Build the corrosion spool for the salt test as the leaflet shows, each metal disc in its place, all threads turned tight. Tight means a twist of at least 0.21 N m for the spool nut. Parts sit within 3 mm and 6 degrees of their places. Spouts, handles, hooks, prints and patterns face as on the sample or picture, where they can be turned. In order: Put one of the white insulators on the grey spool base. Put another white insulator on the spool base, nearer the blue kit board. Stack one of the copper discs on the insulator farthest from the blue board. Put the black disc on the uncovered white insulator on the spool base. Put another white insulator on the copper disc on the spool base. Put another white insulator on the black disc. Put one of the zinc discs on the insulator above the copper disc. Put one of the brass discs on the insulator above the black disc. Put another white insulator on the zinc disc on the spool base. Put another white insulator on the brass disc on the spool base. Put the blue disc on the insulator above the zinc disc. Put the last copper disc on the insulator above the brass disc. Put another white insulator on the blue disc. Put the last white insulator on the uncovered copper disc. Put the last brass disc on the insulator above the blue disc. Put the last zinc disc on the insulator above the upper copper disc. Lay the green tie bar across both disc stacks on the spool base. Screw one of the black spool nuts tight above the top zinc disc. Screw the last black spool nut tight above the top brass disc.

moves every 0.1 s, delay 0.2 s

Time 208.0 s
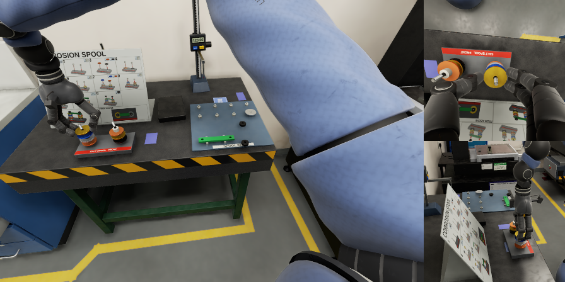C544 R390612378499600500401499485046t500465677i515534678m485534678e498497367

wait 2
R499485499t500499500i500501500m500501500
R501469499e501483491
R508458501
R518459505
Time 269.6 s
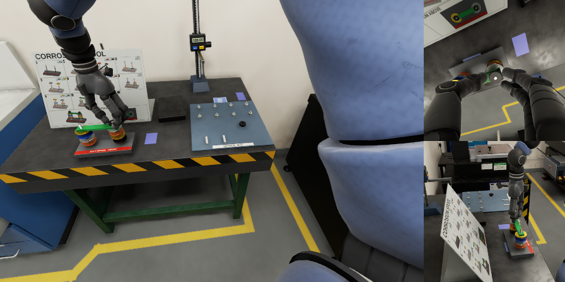C544 R416606382500600500599500490029t500474677i515525678m485525678e508460342

R500498497501447500500
R501498498500449500500e495498493
R501499498500451500500e500503503
R501499499499451501500e502503505
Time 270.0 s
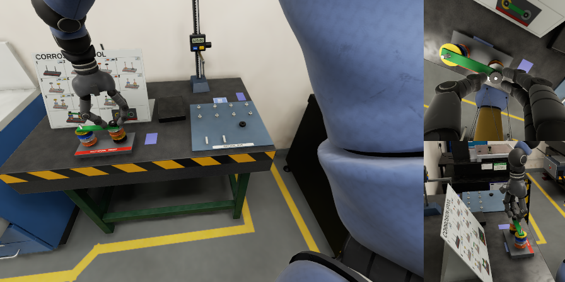C544 R416606381500600501577500564029t500474677i515525678m485525678e502456334

R501499499500455500500t500505500i500496500m500495500e500502503
R500499498500462500500e499502503
R499499498500474500500t500505500i500496500e500504504
R500499499t500505500i500496500m500495500e503505508
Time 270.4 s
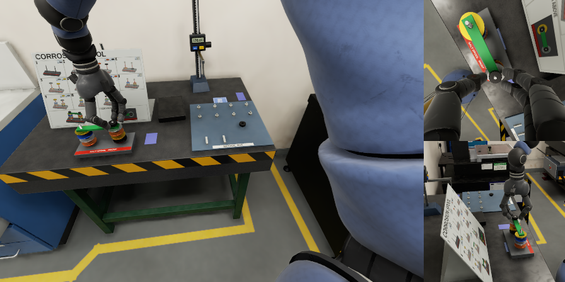C544 R416606381500600500521500598025t500476677i515524678m485523678e503456334

R500499499500499500500t500505500i500496500m500501500e505506511
R500499499500503500500t500501500i500501500m500499500e505507512
R499499498500508500500t500505498i500498499m500497499e509511518
R499499499500518500500t500509496i500494498m500492498e517520532
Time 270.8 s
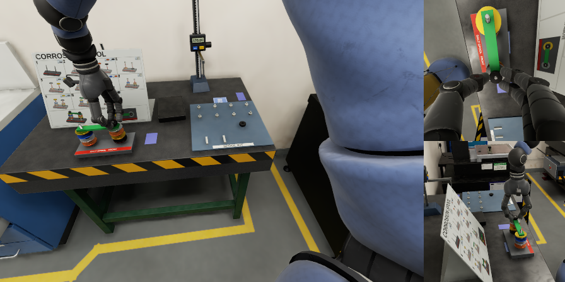C544 R417606381499600500506500600019t500479677i515521678m485521678e505457337

R498500499500530500500e524532547
R498500499500543500500i500493498e527544556
R498499500500551499500t500509496i500492497m500492497e520541546
R498499500500554499500t500511496m500491497
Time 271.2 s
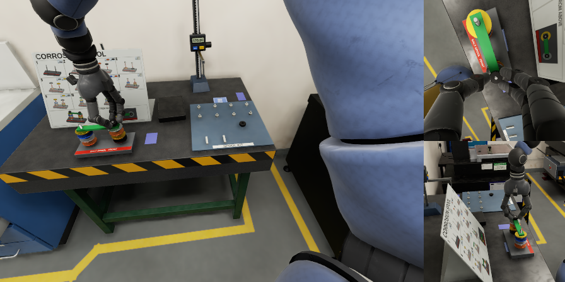C544 R416606381499600500537501593017t500481676i515520678m485520678e515468354

R498499499500554499500
R498499499500555499500i500493498
R499499500500555499500
R499499500500554500500e503519515
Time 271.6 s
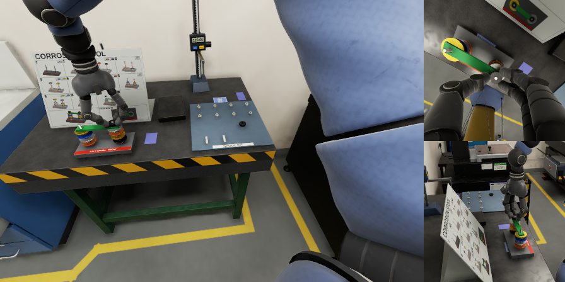C544 R416606382499600500595501531016t500481676i515520677m485519678e520479365

R500499500501553500500
R500499499500550499500
R500500500500547499500e499513508
R500499500500547500500e500510506
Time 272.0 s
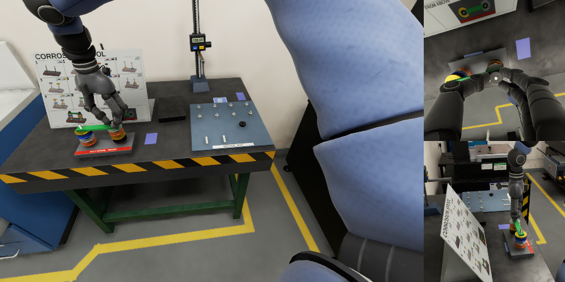C544 R416606382499600500594501465016t500481676i515519678m485519678e522486370

R501499499500549500500
R501499499500551500500
R501499499500552499500e500517510
R501500498500550499500e499513507
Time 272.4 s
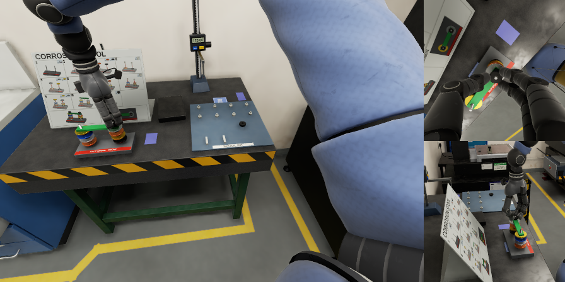C544 R416606383499600500550501413016t500480676i515519678m485519678e523491374

R500500498500541500500e498501500
R500500498500531500500e498497498
R500500498500517500500
hold
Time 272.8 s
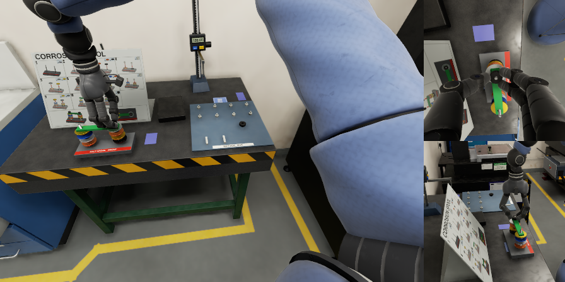C544 R416606383499600500487500401016t500481676i515519678m485519678e523492374

hold
R499500498499501500500
R499500498499509500500t500518493i500488496m500487495
R500501498500518500500t500523489i500484494m500483493e498499498
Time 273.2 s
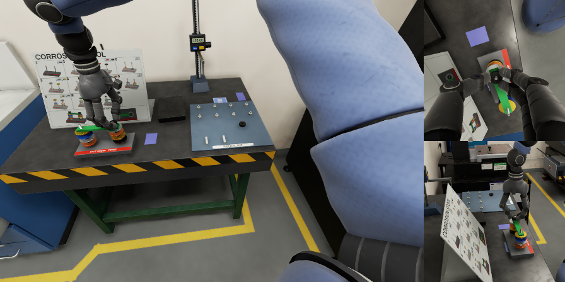C544 R417606383499600500477500403016t500480676i515519677m485519678e523493375

R500501498500527500500t500524489m500482493e497495496
R500500497500533500500i500484494
R499501497500536500500e500508505
R499501498500537500500e498500499
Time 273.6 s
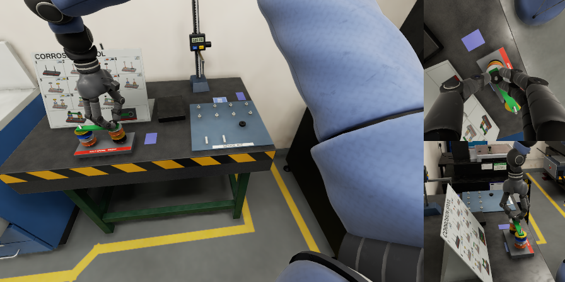C544 R417606383500600500450500413015t500481676i515518677m485519678e523492374

R499500498500537500500e498499499
R498500498500536500500m500480493
R498501499500530500500e500509505
R498501500500522500500e499502501
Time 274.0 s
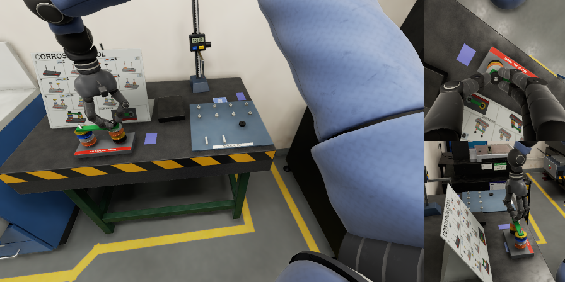C544 R417606382500600500414500450014t500482676i515516677m485520678e523492375

R498500500500513500500
hold
R499501500i500488495m500479491
hold
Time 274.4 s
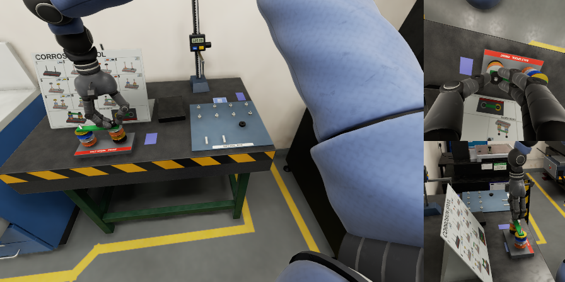C544 R417606382500600500403500474014t500482676i515516677m485520678e523493375

Rt500517493i500491497m500484494
Rt500506498i500497499m500494498
Rt500499500i500501500m500501500
Rt500498500i500502500m500502500
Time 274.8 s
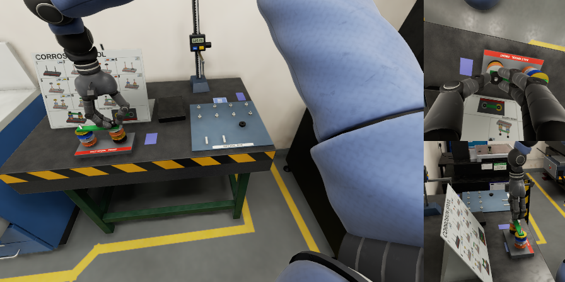C544 R417606382500600500403500475014t500481676i515516677m485520678e523493375

Rt500497500i500503500m500503500
Rt500497500i500503500m500503500
Rm500503500
Ri500502500m500504501
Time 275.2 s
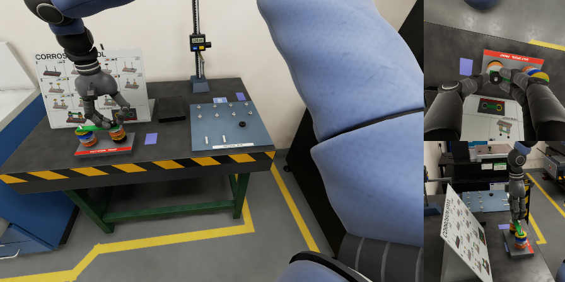C544 R417607382500600500403500475021t500477676i515520677m485522678e524493375

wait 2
R499499499500499500500t500498500i500502500m500504501
R499499499500498500500i500503500
R499499499500497500500t500498500m500504500
R499499498500496500500t500498500
R499499499500488500500i500501501e498496497
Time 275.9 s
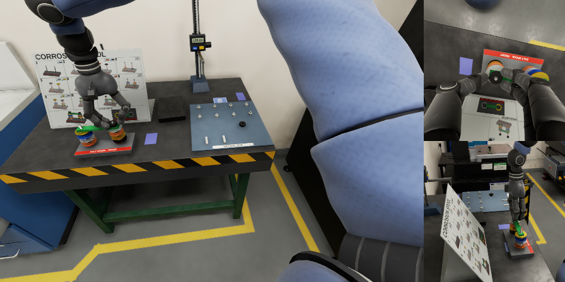C544 R417607382500600500404500473027t500475676i515523677m485525678e524493375

R499499499500477500500
R499499499500466500500
R499499499500460500500t500503500i500496500m500497500e495489492
R499499500501464500500t500504500i500495500m500496500
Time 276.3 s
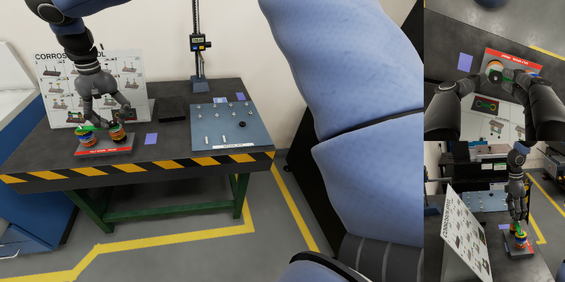C544 R417607382500600500413500451030t500474676i515525678m485528678e523490373

R499499499501473500500t500504500i500495500m500496500
R500500499500487500500t500504500i500495500m500495500
R500499499t500504500i500495500m500496500
R500499499500502500500t500499500i500498500m500496500
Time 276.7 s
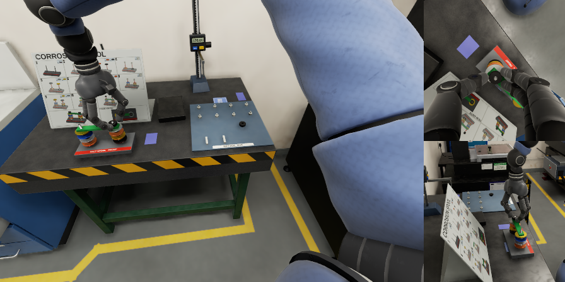C544 R417607382500600500444500417022t500477676i515521678m485524678e522486370

Ri500500499m500496500
R500499499500503500500i500500499m500496500
R500499499500504500500m500495500
R500499499500509500500t500505499i500495499m500497499
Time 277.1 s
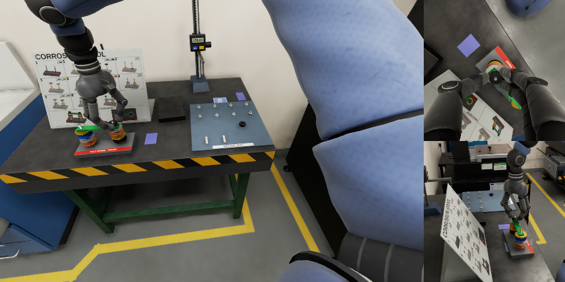C544 R417607382500600500442500418020t500477676i515520678m485520678e522486371

R500499499500515500500t500514495i500488496m500490496
R500500499500522500500t500522491i500482493m500484493e499507504
R500499498500527499500t500522490i500482493m500482492
R500499498501529499500i500482493m500481492
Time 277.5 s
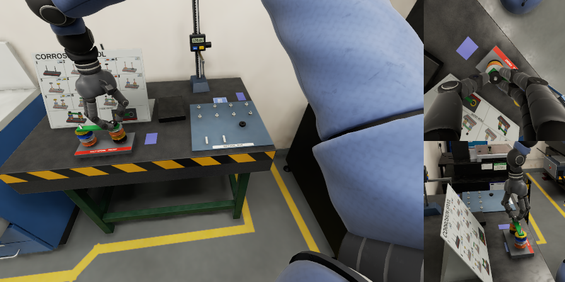C544 R417607382499600499427499432016t500480676i515517677m485519678e523488372

R500499498501529500500
R500498498500524500500m500482493
R500499499500517500500
R499499499500510500500
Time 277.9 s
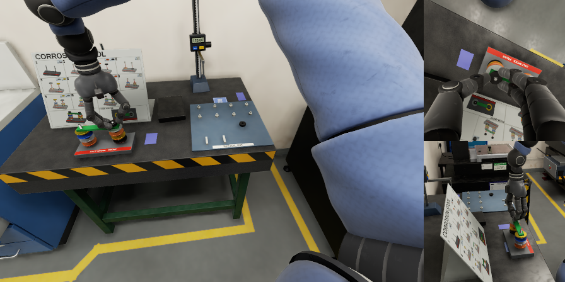C544 R417607382499600500406499465015t500480675i515516677m485519678e524492374

hold
hold
hold
R500498499t500516493i500487495m500486495
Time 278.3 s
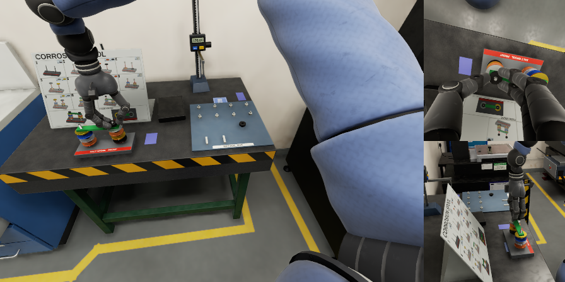C544 R417607382499600500404499473015t500480675i515517677m485518677e524493375

R500498499500499500500t500506498i500496499m500495499
R500499499500498500500t500499500i500501500m500501500
R500499499501496500500t500498500i500502500m500502500
R500499499501489499500t500497500i500503500m500503500e496495496
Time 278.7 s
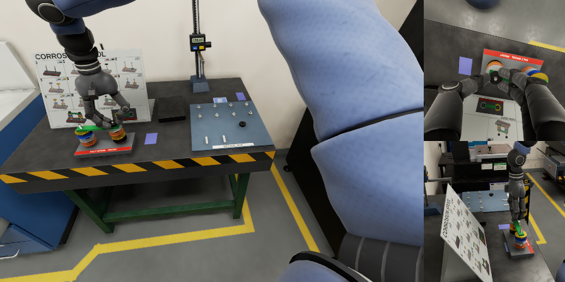C544 R417607382499600499404499471017t500479676i515518678m485519678e524493375

R499499499500480499500t500497500i500503500m500503500
R499499499500471500500
R499499499500464500500t500499500e496490493
R499499499500461500500
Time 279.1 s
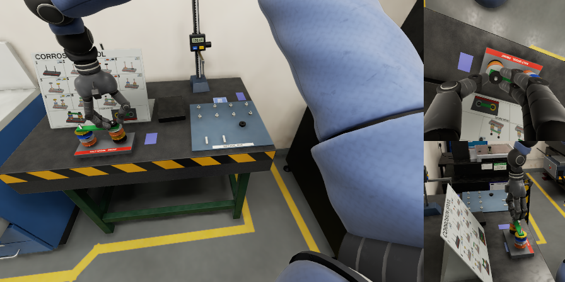C544 R417607382500600500412500452023t500476676i515521678m485522678e523490373

R498499499500462500500t500502501i500496500m500496500
R499499499500468500500t500503501i500495500e495491493
R499499500500477500500t500503501m500496500
R500499499501489500500t500505500i500499500m500496500
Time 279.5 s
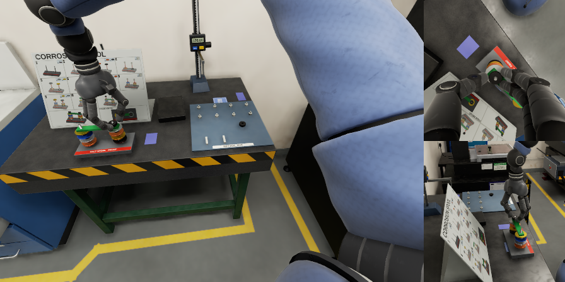C544 R417607382500600500449499414022t500477676i515520678m485521678e521485369

Rt500504498i500496498m500498499
R500499499500502500500t500513495i500489496m500491497
R500499499500503500500t500517492i500485494m500488495
R500499499500503500500
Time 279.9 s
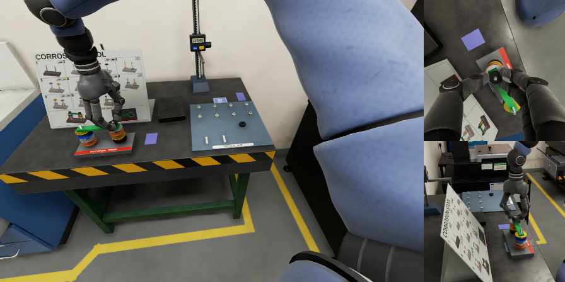C544 R417607383500600500462500407018t500479677i515520678m485519678e521484369

R500498498500503500500t500515494m500488496
R500498498500508500500i500486495m500488496
R500498498500515500500
R500498498500522500500t500518493i500485495m500486495
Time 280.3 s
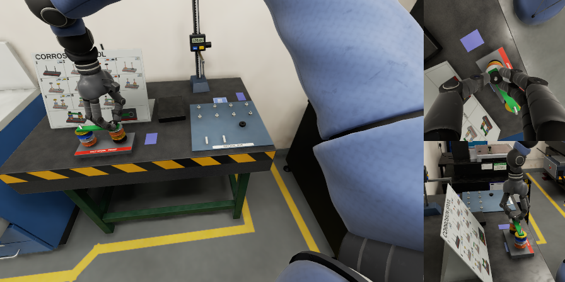C544 R417607382500600500458499409015t500480676i515518678m485518677e522485369

R500498498500527500500t500520491i500484494m500484494e500509505
R500499499500530500500t500522490i500483494m500481493
R500498499500530499500
R500498499500530499500m500481492
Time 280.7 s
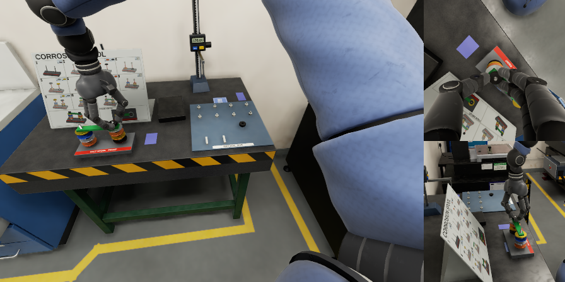C544 R417607382499600500431499428015t500480676i515516678m485519678e523488372

R499499498501529500500i500484493
R500499498501524500500
R500499499500518500500e498505503
R499498499500510499500
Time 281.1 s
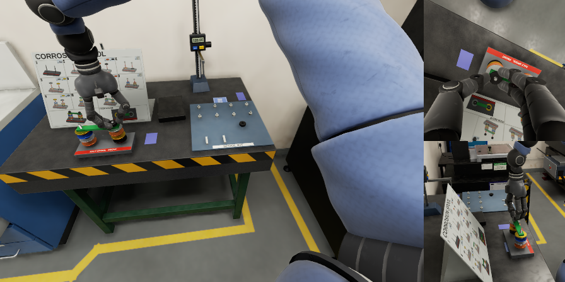C544 R417607382499600500408499461015t500480676i515516678m485519678e524492374

hold
R499498499500502500500
hold
hold
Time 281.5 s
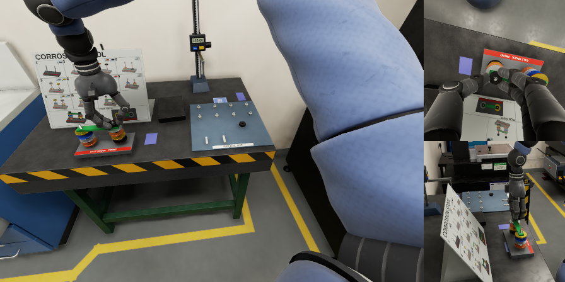C544 R417607382500600500404500472015t500480676i515516678m485519678e524492374

Rt500517493i500488496m500485495
Rt500506498i500496499m500495499
Rt500499500i500501500m500501500
R500499499t500498500i500502500m500502500
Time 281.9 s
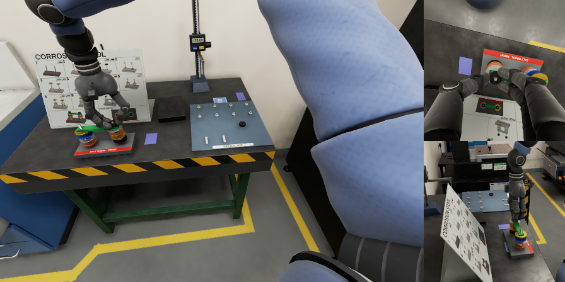C544 R417607382499600500404499472015t500480676i515516678m485519678e524492374

Rt500497500i500503500m500503500
Rt500497500i500503500m500503500
hold
Rt500500499i500502499m500502499
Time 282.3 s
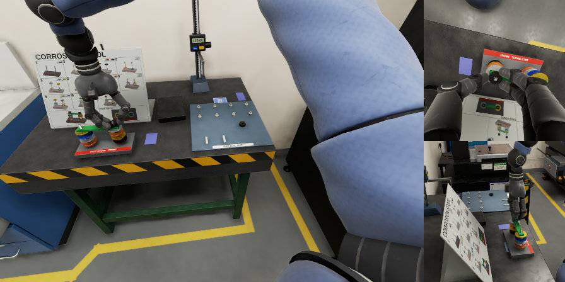C544 R417607382499600500404499473022t500476676i515519678m485522678e524492375

hold
Rt500501500m500501500
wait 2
R500482499t500497500i500505500m500502500
R504468500500497500500t500496500m500503500
R520468504500488500500i500505501
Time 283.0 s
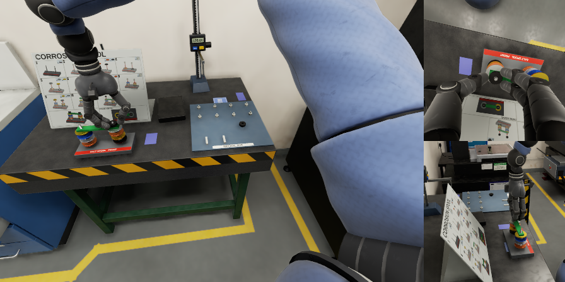C544 R417607382500600500404500473024t500476676i515521677m485524678e524491374

R540481508500478500500e536483497
R552494512500472500500e546487500
R555502512500470500500e548492501
R555508512500470499500e546496502
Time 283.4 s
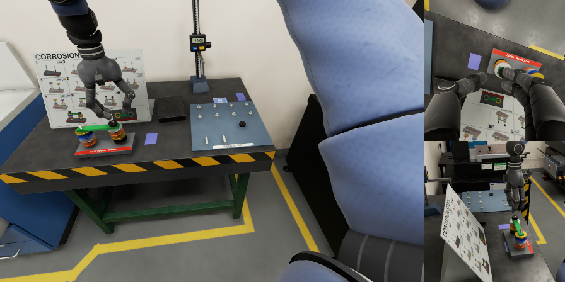C544 R428596385499600500412499453032t500472676i515527678m485527678e539483373

R554510512500470499500e546498501
R555511512500470499500e546499500
R555511512500470499500e546500499
R554511512500470500500e545501498
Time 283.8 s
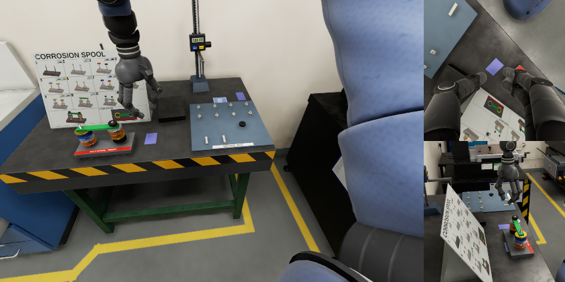C544 R454600392499600500444500417032t500472676i515527678m485527678e559481373

R554511512500470500500e545502496
R554511512501470499500e547512500
R555511511501470499500e550521503
R555511512500470499500e549518500
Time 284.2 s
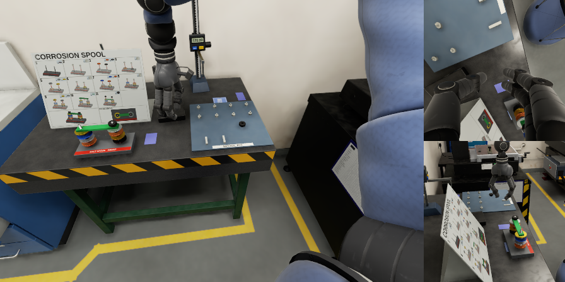C544 R474605397499600500479499402032t500472676i515527678m485527678e578483372

R555511512500470499500e546514495
R553511512500470499500e548522497
R554511512501470499500e548525496
R554511512501470499500e545518491
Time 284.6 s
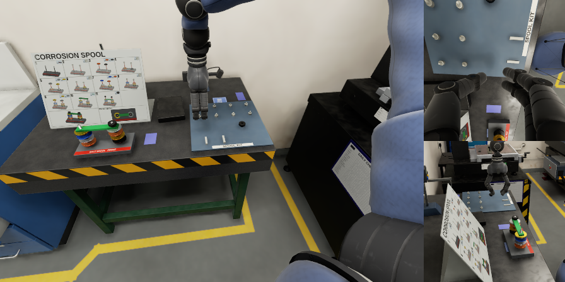C544 R497610402499600500523500403032t500472676i515527678m485527678e599490370

R554511512500470499500e541513488
R553513511500470499500e538513487
R550515511500472499500e538521490
R539517509501478500500e532530496
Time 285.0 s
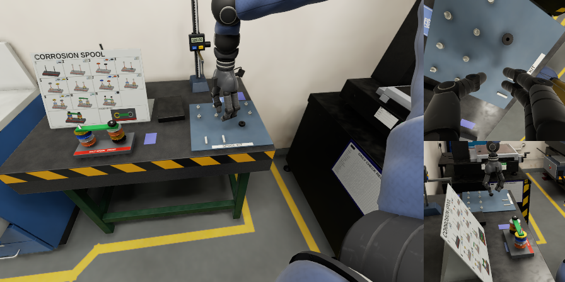C544 R520615408499600500562500421032t500472676i515527678m485527678e617497366

R525515506501486500500e522525499
R512510502501493499500
hold
hold
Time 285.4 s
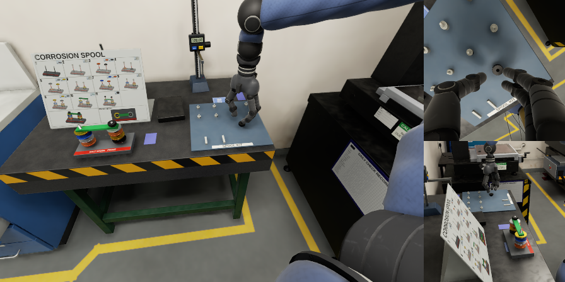C544 R534623412499600500581501441032t500472676i515527678m485527678e627505364

hold
R500506499500500500500
R499513499
R499515499
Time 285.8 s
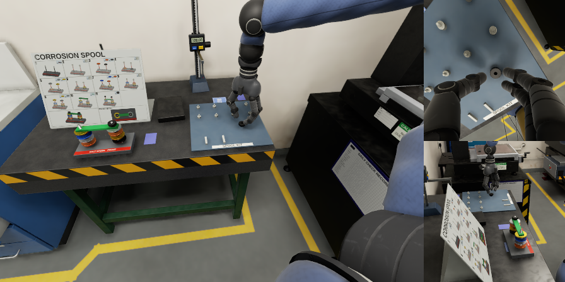C544 R535623412500600500581500442032t500472676i515527678m485527678e627506365

R499512499
R499505498500500500500
hold
hold
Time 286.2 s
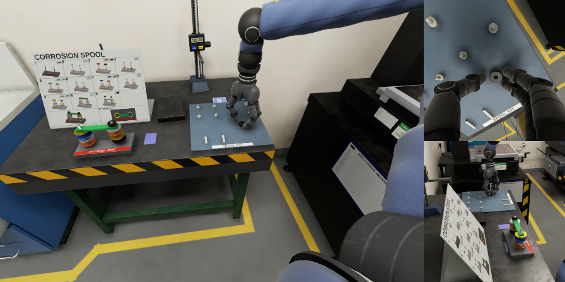C544 R534629412500600500581500442032t500472676i515527678m485527678e627508366

R500499499t500504500i500496500m500497500
Ri500495500m500496500
Rt500504500i500495500m500496500
Rt500504500i500495500m500496500
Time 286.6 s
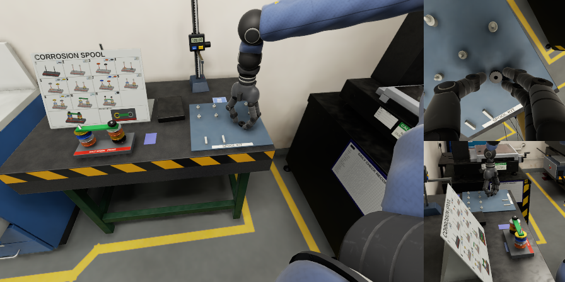C544 R534630412500600500581500442029t500474676i515525678m485526678e627508366

Rt500504500i500495500m500496500
Rt500504500i500495500m500496500
Rt500499500i500499499m500496500
Rt500499500i500500499m500496500
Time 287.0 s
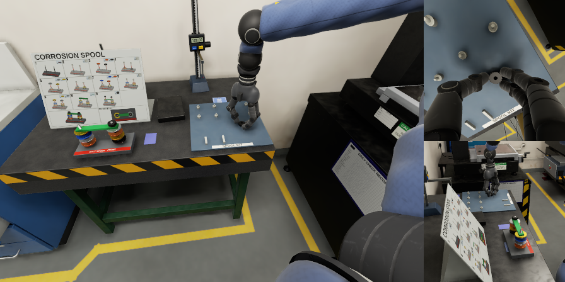C544 R534630412500600500581500442020t500478676i515520678m485521678e627508366

Rt500501500i500498499m500501500
Rt500506498i500495499m500499499
Rt500510497i500492498m500496498
hold
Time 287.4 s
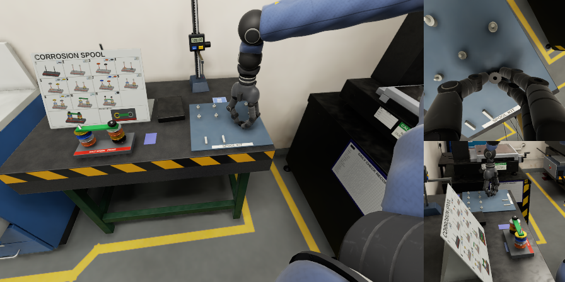C544 R534630412500600500581500442019t500478677i515519678m485519678e627508366

Rm500495499
hold
Rm500494498
Rt500508497i500492497
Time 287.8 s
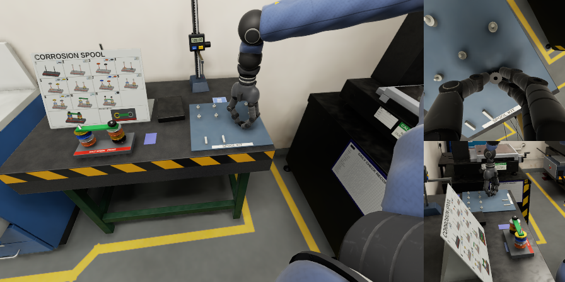C544 R534630412500600500581500442016t500480676i515519678m485519678e627508366

hold
R499497499
R499489499
R496481499500499500500
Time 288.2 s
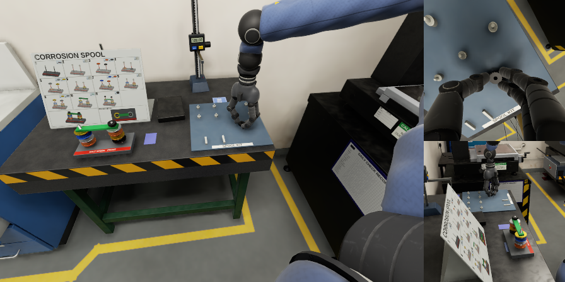C544 R534630412500600500581500442016t500480676i515519678m485518677e627508366

R484476495500493500500e490486500
R469475491500487500500e476480505
R456477489500483499500
R450482488500480499500
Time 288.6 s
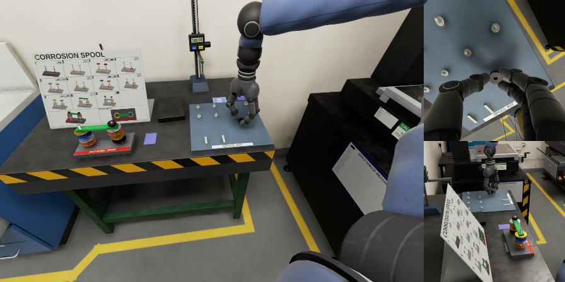C544 R530622411499600500585501447016t500480676i515518678m485518677e622502366

R448485487500479500500
R448485486500479501500t500509497i500492497e460484510
R448484486500479501500i500491497m500494498e458483508
R447483487500478501500t500510496m500493498e457484507
